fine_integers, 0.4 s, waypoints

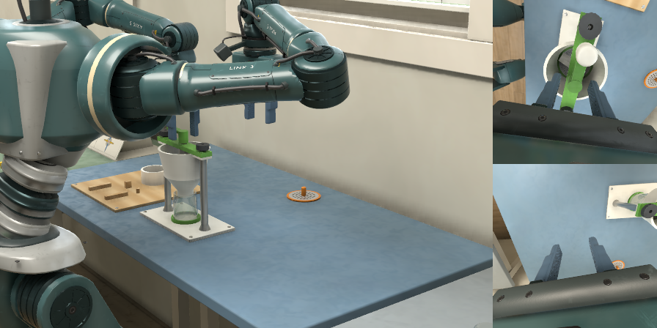R 350 -246 292, 0 0 -100, 6 100 0, 46. L 375 -5 213, 0 -1 -100, 97 -22 0, 46. Base. Camera -858 -1261 658, 72 63 -28, 65 -76 -1
35006,-24575,29172,-943,-31398,-56,4587,37475,-467,21255,24561,19551,-86,4558,0,0,0

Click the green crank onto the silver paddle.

35001,-24579,29164,-945,-31400,-58,4587,36159,3044,26665,24548,19546,-86,4558,-13,-1,0
